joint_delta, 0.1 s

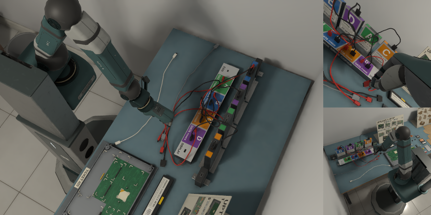R joints 87 22 139 -18 2, 99 -427 139, 3 0 -100, 2 -100 0, 0, tips 16 39 125, 16 53 126, 7 45 63. Torso joints 686. Base. Camera -369 -780 1431, 36 27 -89, 49 -87 -7

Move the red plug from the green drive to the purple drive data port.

R501508514479499500t501517493i503483493m500500501 B500500500
